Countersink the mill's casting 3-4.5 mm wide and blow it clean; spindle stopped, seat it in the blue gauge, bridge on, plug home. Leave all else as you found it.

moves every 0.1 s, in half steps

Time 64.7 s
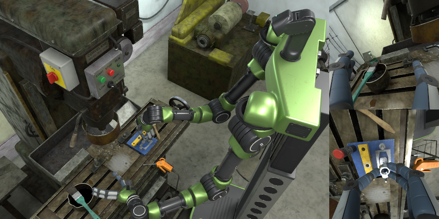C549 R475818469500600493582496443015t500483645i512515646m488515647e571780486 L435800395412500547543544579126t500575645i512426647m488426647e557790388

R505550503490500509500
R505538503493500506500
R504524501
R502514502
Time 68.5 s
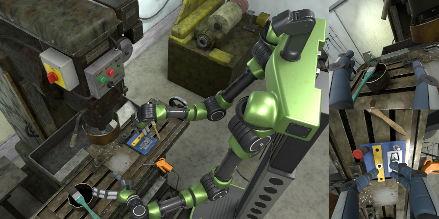C549 R468817476503600497582496443024t500479645i512520646m488520647e565776486 L435800395412500547543544579126t500575645i512426647m488426647e557790388

hold
R499494504
hold
hold
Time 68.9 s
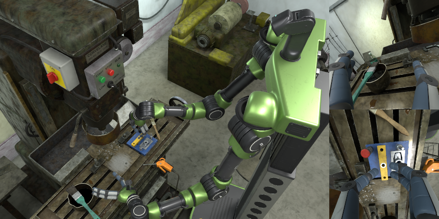C549 R467816477503600497582496443024t500479645i512520646m488520647e563775487 L435800395412500547543544579126t500575645i512426647m488426647e557791388

R502510500t500497500i500503500m500503499
R498524498502500498500m500503499
R497540495m500502500
R494546493
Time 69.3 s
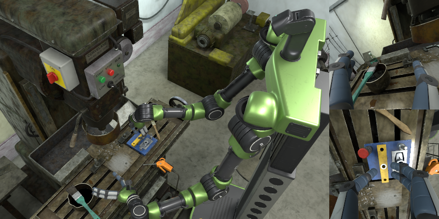C549 R466820476504600498582495443029t500476645i512522646m488523646e562775487 L435800395412500547543544579126t500575645i512426647m488426647e557790388

R499544496
R500534500
R502522502
R504516501
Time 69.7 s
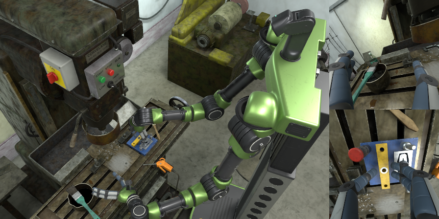C549 R465827476504600498582495443030t500476645i512523646m488523647e562774486 L435800395412500547543544579126t500575645i512426647m488426647e557791388

R502508502
hold
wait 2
Rt500503500i500496500m500496500
Rt500504500i500495500m500495500
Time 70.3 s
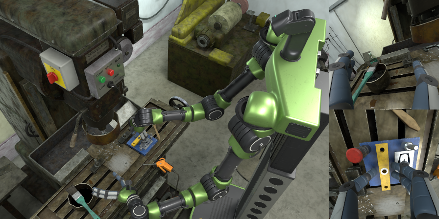C549 R465828476504600498582495443029t500476645i512522646m488522647e562774486 L435800395412500547543544579126t500575645i512426647m488426647e557790388

Rm500495500
Rt500504500i500495500m500495500
Rt500504500i500495500m500495500
Rt500504500i500495500m500495500
Rt500502499i500498499m500498499
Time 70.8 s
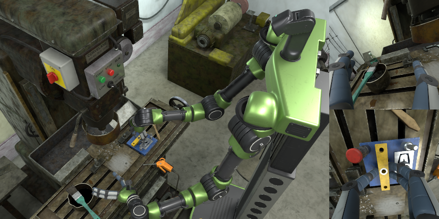C549 R465828476504600498582495443019t500481646i512517647m488517647e562774486 L435800395412500547543544579126t500575645i512426647m488426647e557790388

Rt500507497i500495498m500495498
Rt500512495i500492496m500491496
hold
R504496501t500512496i500491497m500490497
R504488501
R504476501
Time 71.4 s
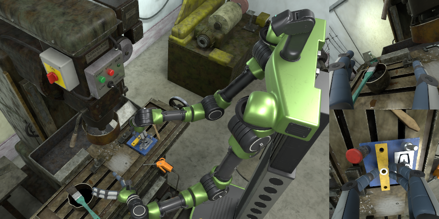C549 R465828476504600498582495443017t500482645i512516646m488516647e562775486 L435800395412500547543544579126t500575645i512426647m488426647e557791388

R506456499m500490496
R507440496
R509438496
R511446495
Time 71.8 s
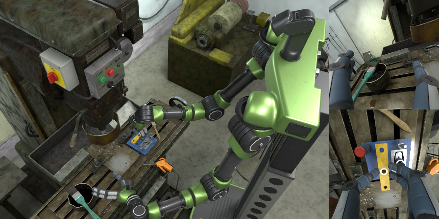C549 R466821475504600498582495443017t500482645i512516646m488516647e562775486 L435800395412500547543544579126t500575645i512426647m488426647e557791388

R510466498
hold
hold
hold
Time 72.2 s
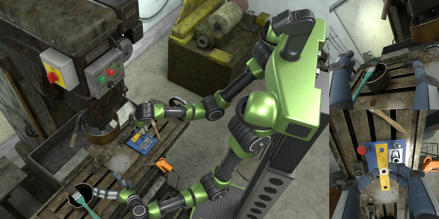C549 R467816475504600498582495443017t500482645i512516646m488516647e562775486 L435800395412500547543544579126t500575645i512426647m488426647e557791388

R511496495
R524496488500498500500
R542496476
R553498471
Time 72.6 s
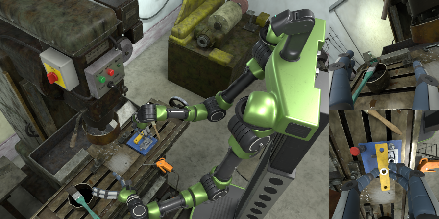C549 R471816472504600498582495443017t500482645i512516646m488516647e565776485 L435800395412500548543544579126t500575645i512426647m488426647e557791388

R544500476
R528504487
R511508495
R504508499
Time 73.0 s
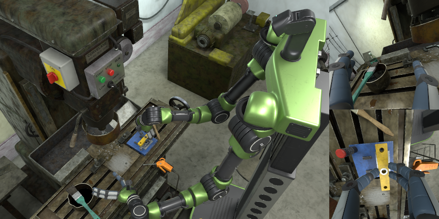C549 R476817469504600498582495443017t500482645i512516646m488516647e569779485 L435800395412500547543544579126t500575645i512426647m488426647e557790388

R502510502
R502510502
R504514501
R504516501
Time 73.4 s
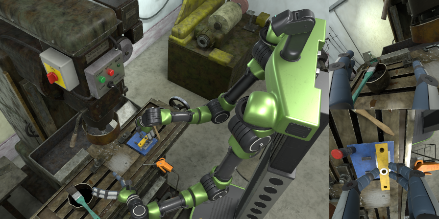C549 R476819469505600498582495443017t500482645i512516646m488516647e569779485 L435800395412500547543544579126t500575645i512426647m488426647e557790388

R502518502
R502516502
R502514502
R502510502
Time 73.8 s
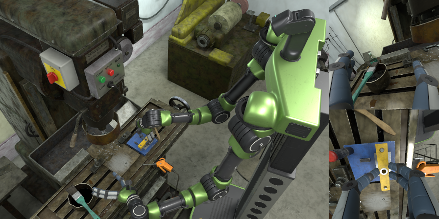C549 R476823469505600498582495443017t500482645i512516646m488516647e570779485 L435800395412500547543544579126t500575645i512426647m488426647e557790388

R502504502
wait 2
R502500502t500506498i500495498m500495498
Rt500501500i500499500m500500501
Rt500498500i500502500m500501500
Rt500497500i500503500m500503500
Rt500497500i500503500
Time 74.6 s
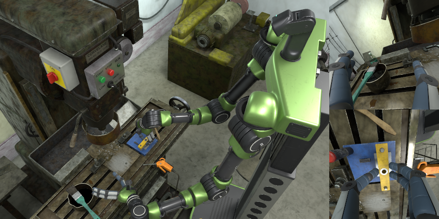C549 R475823469504600498582495443022t500480645i512519647m488518647e570779485 L435800395412500547543544579126t500575645i512426647m488426647e557790388

Rm500503500
Ri500502500m500503500
Rt500499500i500502500
R504494501
R504486501
R501472506
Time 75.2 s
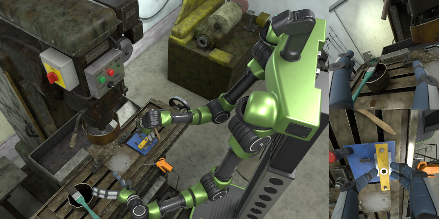C549 R476823469504600498582495443027t500478645i512522647m488522647e570779485 L435800395412500547543544579126t500575645i512426647m488426647e557790388

R496456511t500499501
R488450529
R478450554t500499500
R468460577500502500500
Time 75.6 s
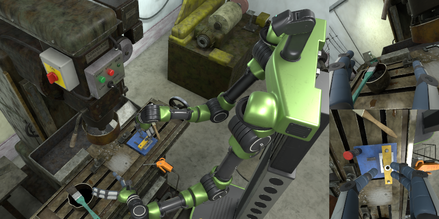C549 R474816472504600498582495443028t500477646i512522647m488522647e567778486 L435800395412500547543544579126t500575645i512426647m488426647e557790388

R463470591
R466482586
R471486570
R482492547
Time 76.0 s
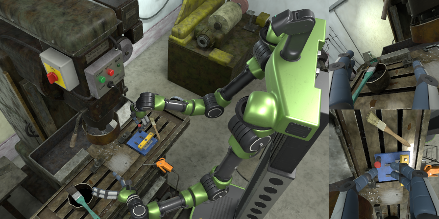C549 R467811488505600498582495443028t500477645i512522647m488522647e563775491 L435800395412500548543544579126t500575645i512426647m488426647e557790388

R491492525
hold
hold
hold
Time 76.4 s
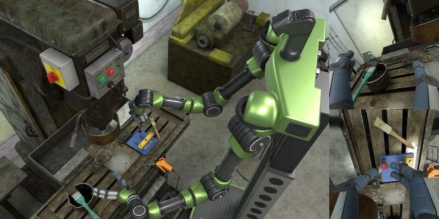C549 R466810491504600498582495443028t500477645i512522647m488522647e561775492 L435800395412500547543544579126t500575645i512426647m488426647e557790388

hold
R502516498500500502500
R499530496
R499542496
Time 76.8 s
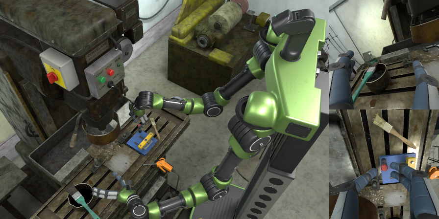C549 R465813491504600498582496443028t500477645i512522647m488522647e562775492 L435800395412500547543544579126t500575645i512426647m488426647e557791388

R500540498498500502500
R502534500
R502522502
R504512501
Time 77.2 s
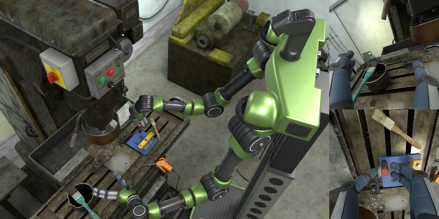C549 R465820491503600497582496443028t500477645i512522647m488522647e563776492 L435800395412500547543544579126t500575645i512426647m488426647e557790388

hold
hold
hold
Rt500503500i500496500m500495500
R502498502t500504500i500495500
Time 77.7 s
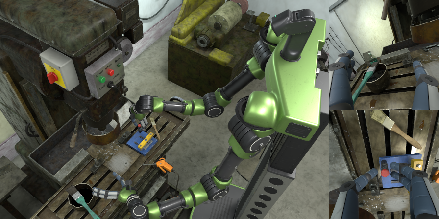C549 R465820490503600497582496443027t500477645i512521647m488521647e563776492 L435800395412500547543544579126t500575645i512426647m488426647e557790388

Rt500504500i500495500m500495500
Rt500504500i500495500m500494500
Rt500504500i500495500m500495500
Rt500504500i500495500m500494500
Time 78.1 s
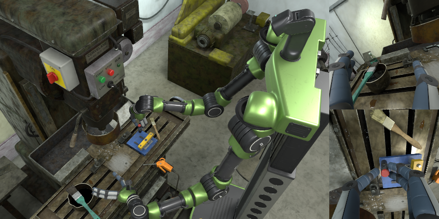C549 R465820491503600497582496443017t500481645i512516647m488516647e563776492 L435800395412500547543544579126t500575645i512426647m488426647e557790388

Rt500504501i500495500m500494500
Rt500504501i500495500m500494500
Rt500499500i500499500m500494500
Rt500504498i500497498m500497498
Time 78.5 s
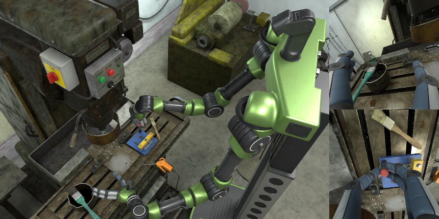C549 R465820491503600497582496443010t500484646i512512647m488510648e563776492 L435800395412500547543544579126t500575645i512426647m488426647e557790388

Rt500510495i500493496m500494496
Rt500515494i500490496m500492496
R502496502t500511495i500492497m500494497
R502490502t500510496
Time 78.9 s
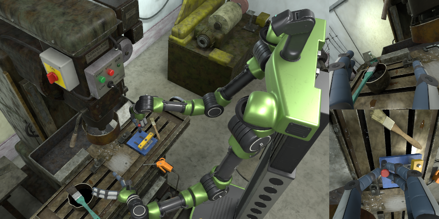C549 R465820491503600497582496443007t500486645i512512646m488509646e563776492 L435800395412500547543544579126t500575645i512426647m488426647e557790388

R502480502i500491497m500493497
R502466502m500492497
R502456502
R502446502t500510496i500490496
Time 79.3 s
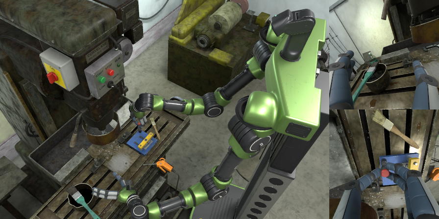C549 R465816491503600497582496443007t500486645i512512647m488509646e563776492 L435800395412500547543544579126t500575645i512426647m488426647e557790388

R505442497t500512495i500488495m500490496
R520450479t500513495
R538464459
R556484438i500488495
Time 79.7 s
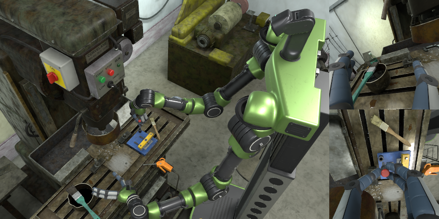C549 R467808488503600497582496443007t500487645i512512646m488509646e563776491 L435800395412500547543544579126t500575645i512426647m488426647e557790388

R562496428
R557504434
R544504449
R528502471
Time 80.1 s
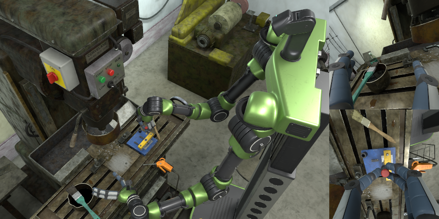C549 R477807475503600498582496443007t500487645i512512646m488509646e569779487 L435800395412500547543544579126t500575645i512426647m488426647e557790388

hold
hold
hold
hold
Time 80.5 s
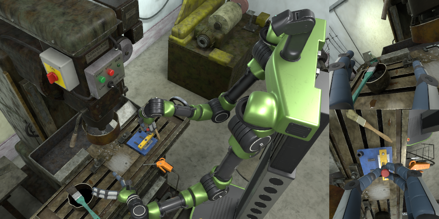C549 R478807474503600497582496443007t500487645i512512646m488509646e570780486 L435800395412500547543544579126t500575645i512426647m488426647e557790388

R499498496500500498500
R496500491
R490502484499500496500
R487504478499500494500
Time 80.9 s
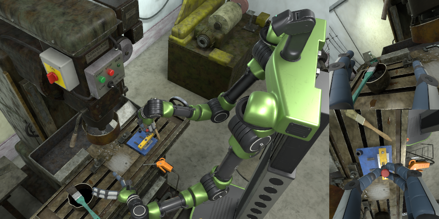C549 R478807473504600497582495443007t500487645i512512646m488509646e568779486 L435800395412500547543544579126t500575645i512426647m488426647e557790388

R488506482
R493510487
R499510496
R502508500
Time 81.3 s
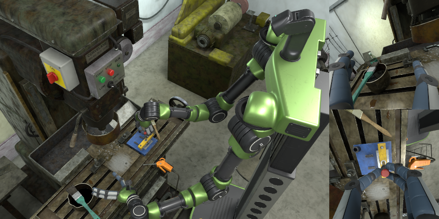C549 R475809470507600497582493443007t500487645i512512646m488509646e566777484 L435800395412500547543544579126t500575645i512426647m488426647e557791388

R502506502
R502506502
R502508502
R502508502
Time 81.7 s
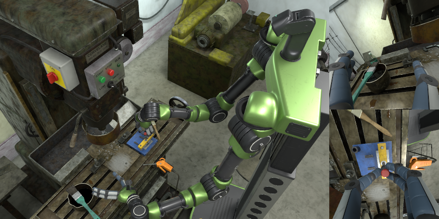C549 R475811470506600497582493443007t500487645i512512646m488509646e566777484 L435800395412500547543544579126t500575645i512426647m488426647e557790388

R502506502
hold
hold
hold
